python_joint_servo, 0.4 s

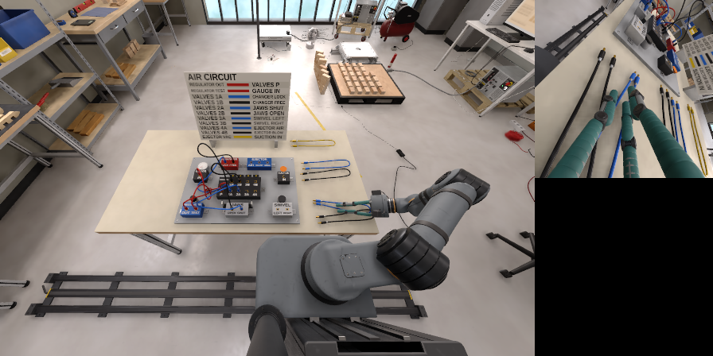R joints 84 -33 83 87 27 77 -103, 367 -192 21, 20 83 -52, 12 50 86, 24. Torso joints 853. Base. Head 0 57. Camera 10 169 841, 54 0 -84, 0 -100 0
arm.servo_j([1.458, -0.571, 1.455, 1.514, 0.470, 1.343, -1.796])
arm.gripper.move(0.024)
torso.move(0.853)
base.move(0.000, 0.000, 0.000)
head.move(-0.002, 0.998)

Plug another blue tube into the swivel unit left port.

arm.servo_j([1.500, -0.664, 1.481, 1.505, 0.533, 1.319, -1.795])
torso.move(0.851)
